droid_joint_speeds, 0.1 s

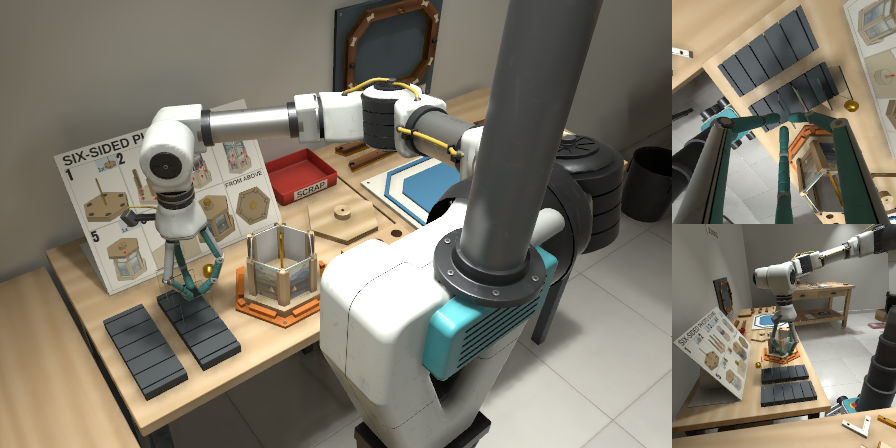R joints 74 18 -85 77 -104 87 -59, 533 27 125, -3 0 -100, 46 -89 -1, 14, tips 0 -13 200, 11 7 200, -11 7 199. Torso joints 457. Camera -220 324 937, 59 -49 -64, -62 -78 3

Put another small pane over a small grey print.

[-0.07, 0.00, -0.04, -0.03, -0.05, -0.09, -0.02, 0.92, 0.000, 0.000, 0.000, 0.000, 0.000, 0.000, 0.000, 0.000, 0.000, 0.000]
